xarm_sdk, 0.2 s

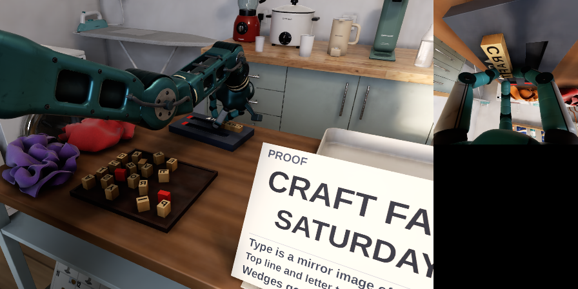R 757 17 44, 25 51 -82, -71 67 20, 22, tips 0 -20 152, 20 11 152, -12 7 150. Base. Camera 1 -355 406, 79 39 -47, 45 -89 2
arm.set_servo_cartesian([756.6, 16.8, 43.6, 166.3, 32.1, -140.7])
arm.set_gripper_position(125)
arm.move_thumb(0.0, -20.4, 152.5)
arm.move_index(19.8, 11.5, 152.4)
arm.move_middle(-12.4, 7.2, 149.6)
base.move(0.0, 0.0, 0.0)

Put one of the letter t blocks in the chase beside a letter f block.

arm.set_servo_cartesian([757.3, 17.5, 44.8, 166.4, 32.2, -140.7])
arm.set_gripper_position(161)
arm.move_thumb(0.0, -22.6, 152.3)
arm.move_index(22.8, 13.5, 152.4)
arm.move_middle(-14.8, 8.8, 149.6)
base.move(0.1, 0.0, 0.0)
